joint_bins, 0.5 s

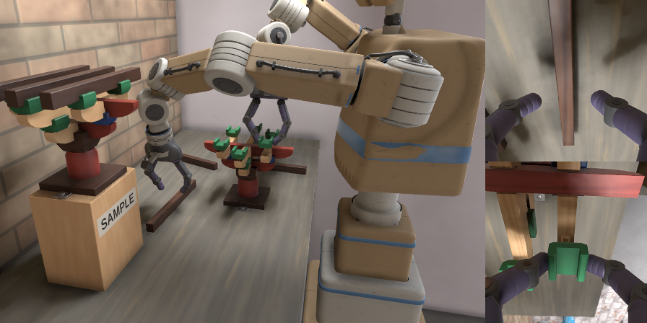R joints 129 -8 -100 98 -53 27 29, 290 77 198, 0 26 -97, -100 2 0, 27, tips 0 -21 145, 0 22 146. L joints 103 1 -128 47 -53 42 -35, 526 114 60, -2 -26 -97, 100 -7 0, 44, tips 0 31 145, 0 -30 146. Torso joints 430. Base. Camera 160 937 487, 20 -91 -37, -98 -22 1

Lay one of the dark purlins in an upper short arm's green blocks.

128 130 128 129 128 127 127 23 128 128 128 128 128 128 128 128 128 127 128 128 128 91 128 128 128 128 128 128 128 128 128 128
